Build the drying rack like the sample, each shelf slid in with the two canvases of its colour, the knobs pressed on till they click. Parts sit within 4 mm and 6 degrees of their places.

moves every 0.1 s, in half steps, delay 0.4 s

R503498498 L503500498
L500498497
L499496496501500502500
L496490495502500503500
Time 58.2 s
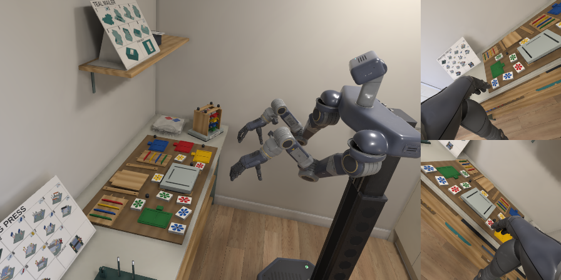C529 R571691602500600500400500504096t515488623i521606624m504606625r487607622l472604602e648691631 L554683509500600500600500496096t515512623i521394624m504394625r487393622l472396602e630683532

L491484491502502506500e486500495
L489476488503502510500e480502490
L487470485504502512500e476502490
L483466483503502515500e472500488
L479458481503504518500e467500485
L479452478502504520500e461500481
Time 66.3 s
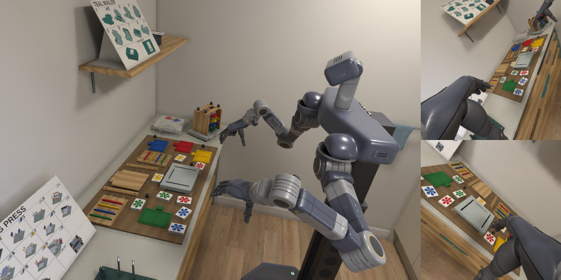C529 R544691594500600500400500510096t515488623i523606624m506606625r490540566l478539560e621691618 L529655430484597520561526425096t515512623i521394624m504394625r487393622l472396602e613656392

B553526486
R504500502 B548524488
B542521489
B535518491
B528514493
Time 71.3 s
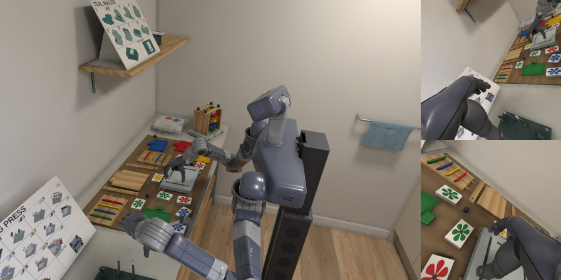C529 R474734562501600500405501530075t515504625i523592626m506594625r490540565l479539559e551724596 L460688421486597522553526419096t515512623i521394624m504394625r487393622l472396602e541688375

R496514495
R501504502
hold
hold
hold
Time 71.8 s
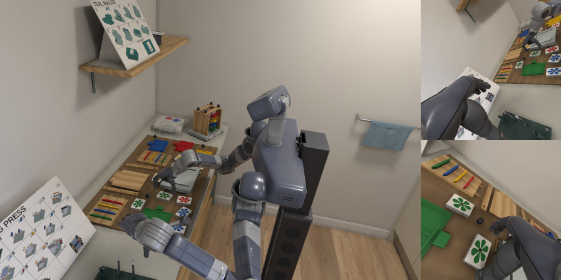C529 R464742551500600500406500535083t515498624i524595625m506595625r490540566l479539560e542725590 L460688421486597522553526419096t515512623i521394624m504394625r487393622l472396602e541688375

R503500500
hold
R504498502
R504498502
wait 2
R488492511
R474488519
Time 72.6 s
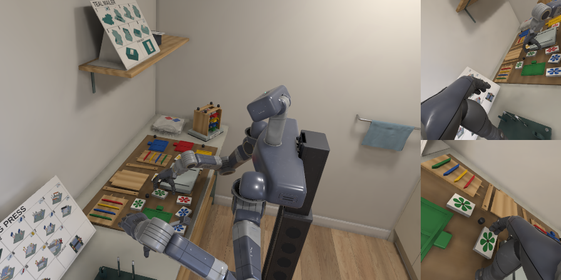C529 R464742551500600500406500535083t515498624i524595625m506595625r490540566l479539560e542725590 L460688421486597522553526419096t515512623i521394624m504394625r487393622l472396602e541688375

R472496520500502500500
R477508516
R487508509
R498502504
hold
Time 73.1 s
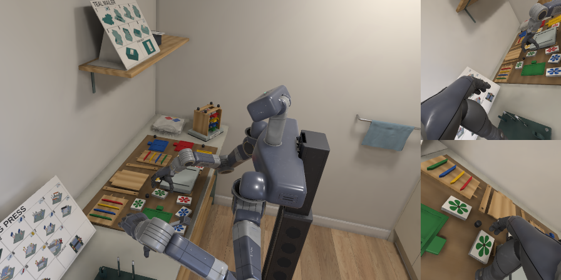C529 R461741553500600500406500535083t515498624i524595625m506595625r490540566l479539560e540723591 L460688421486597522553526419096t515512623i521394624m504394625r487393622l472396602e541688375

hold
R501516502e507502503
R501532502e514508499
R503534500e516512495
R503526500501500502500t500505500i500495500m500496500
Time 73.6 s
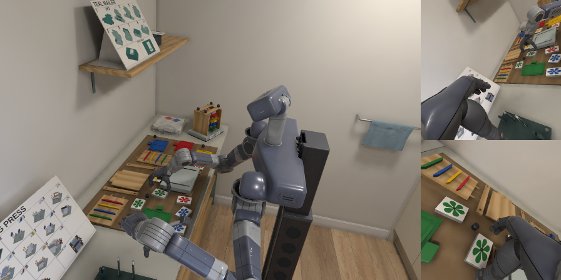C529 R458742555500600500407500536083t515498624i524595625m506596625r490540566l479539560e539723591 L460688421486597522553526419096t515512623i521394624m504394625r487393622l472396602e541688375

R501518502i500494500m500495500
R501512502t500505500i500494500m500495500
R501506502t500505500i500494500m500495500
Rt500505500i500494500m500495500
R503500500t500505500i500494500m500495500
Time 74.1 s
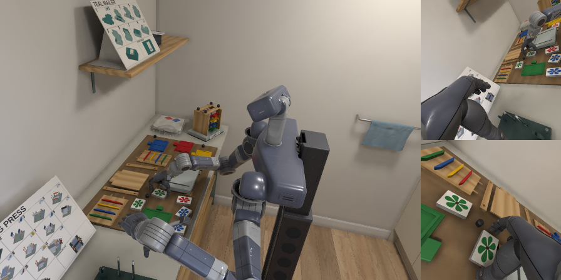C529 R458750555500600500407500536075t515502624i523591625m506592625r490540566l479539560e543725590 L460688421486597522553526419096t515512623i521394624m504394625r487393622l472396602e541688375

Rt500499500i500499500m500499500
Rt500506500i500497500m500498499r500500499l500500499
R503498500t500512500i500495500m500496499r500500497l500500497
R501490502t501516500i500493500m500494499
R501480502r500500497l501500497
R503472500i499492500m500493500r500500497
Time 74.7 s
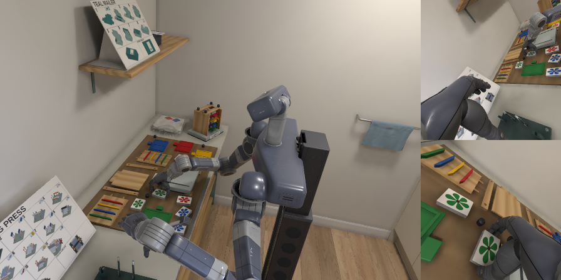C529 R458751555500600501407500536068t515504624i524586625m506587625r490540566l479539560e543726590 L460688421486597522553526419096t515512623i521394624m504394625r487393622l472396602e541688375

R503470500r500500497l501501498
R501480502r500500497l500501498
hold
Rr500501497l500500498
hold
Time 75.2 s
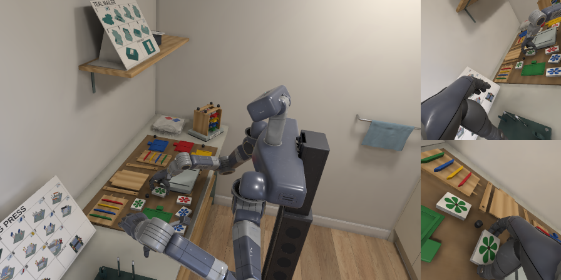C529 R458746555500600500406500535066t515506624i524586625m506587625r490540562l479539556e542724590 L460688421486597522553526419096t515512623i521394624m504394625r487393622l472396602e541688375

R503496500500498500500r500501498l500501498
R504482492500490500500
R505468484500480500500
R507464473500466500500r499501499l500501499e489480518
R510466463498456501500e491480519
R511472457498450501500e493482517
